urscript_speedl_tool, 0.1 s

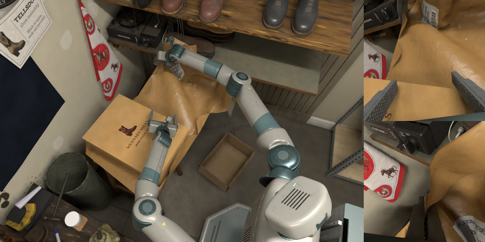R -152 1161 1048, -43 77 47, 90 41 16, 3. L -120 1181 701, -5 54 84, 97 24 -10, 110. Camera 2000, -2 87 49, 100 2 0

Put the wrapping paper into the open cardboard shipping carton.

speedl(in_tool([0.002, 0.003, 0.000, 0.00, 0.00, 0.00]), a=5) # right
rq_move(255) # right
speedl(in_tool([0.001, 0.001, 0.001, 0.00, 0.00, 0.00]), a=5) # left
rq_move(38) # left
